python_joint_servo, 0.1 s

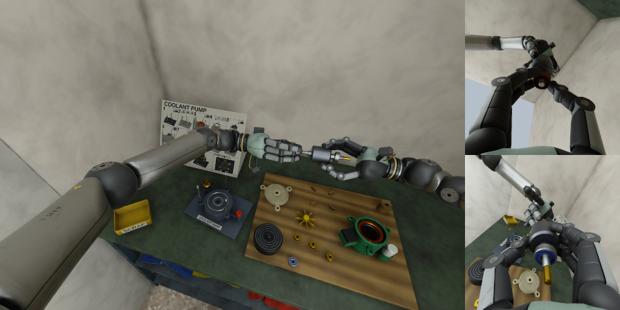R joints 70 80 -101 97 15 53 137, 550 -284 1191, 34 94 -6, 85 -28 45, 43, tips 0 -28 145, 23 21 146, 0 32 146, -23 23 146. L joints 67 7 -82 51 -20 64 -13, 584 -203 1191, -30 -95 10, 85 -32 -41, 19, tips 0 17 144, 23 -13 146, 0 -20 147, -23 -77 145. Torso joints 890. Base. Head -1 45. Camera 139 -5 1619, 70 -1 -71, -2 -100 0
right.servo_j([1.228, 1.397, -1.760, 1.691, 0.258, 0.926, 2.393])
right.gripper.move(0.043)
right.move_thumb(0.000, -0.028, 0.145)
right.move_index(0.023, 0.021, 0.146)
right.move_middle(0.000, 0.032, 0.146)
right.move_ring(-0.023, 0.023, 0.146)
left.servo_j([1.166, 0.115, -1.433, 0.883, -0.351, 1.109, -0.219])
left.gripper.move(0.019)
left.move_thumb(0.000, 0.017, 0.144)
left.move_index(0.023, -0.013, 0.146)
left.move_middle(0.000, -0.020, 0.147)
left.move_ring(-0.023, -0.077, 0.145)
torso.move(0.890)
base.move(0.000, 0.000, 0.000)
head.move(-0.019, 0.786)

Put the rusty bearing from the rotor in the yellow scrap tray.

right.servo_j([1.225, 1.404, -1.759, 1.692, 0.266, 0.929, 2.394])
right.gripper.move(0.028)
right.move_thumb(0.000, 0.008, 0.129)
right.move_index(0.023, 0.008, 0.141)
right.move_middle(0.000, 0.004, 0.137)
right.move_ring(-0.023, 0.007, 0.141)
left.servo_j([1.159, 0.112, -1.387, 0.862, -0.460, 1.105, -0.058])
left.gripper.move(0.004)
left.move_thumb(0.000, -0.015, 0.125)
left.move_index(0.023, 0.014, 0.131)
left.move_middle(0.000, 0.015, 0.130)
